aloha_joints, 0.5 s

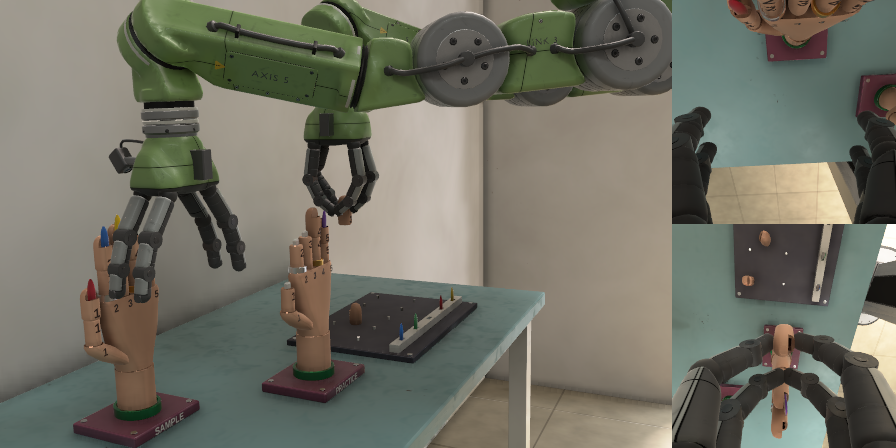R joints -43 -2 75 36 124 142 -24, 425 120 1037, 1 0 -100, -98 -20 -1, 13, tips 18 -14 146, 18 15 146, -18 5 145, -18 -6 145. L joints 36 -18 91 30 133 130 -173, 424 449 1007, 0 0 -100, 0 -100 0, 126, tips 18 74 147, 18 -74 147, -18 -74 147, -18 74 147. Torso joints 812. Base. Camera -144 1014 1185, 53 -83 -16, -84 -54 -3
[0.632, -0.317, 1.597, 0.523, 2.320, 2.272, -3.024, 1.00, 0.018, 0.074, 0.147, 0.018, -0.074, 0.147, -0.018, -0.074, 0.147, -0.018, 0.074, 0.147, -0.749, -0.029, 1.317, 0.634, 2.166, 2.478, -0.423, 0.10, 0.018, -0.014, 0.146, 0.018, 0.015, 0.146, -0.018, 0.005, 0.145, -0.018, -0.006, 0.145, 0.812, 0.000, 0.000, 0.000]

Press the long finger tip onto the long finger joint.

[0.631, -0.318, 1.598, 0.523, 2.320, 2.273, -3.025, 1.00, 0.018, 0.074, 0.147, 0.018, -0.074, 0.147, -0.018, -0.074, 0.147, -0.018, 0.074, 0.147, -0.904, 0.399, 1.096, 0.452, 2.128, 2.531, -0.309, 0.00, 0.018, 0.000, 0.140, 0.018, -0.006, 0.137, -0.018, -0.012, 0.136, -0.018, 0.011, 0.136, 0.812, 0.000, 0.000, 0.000]
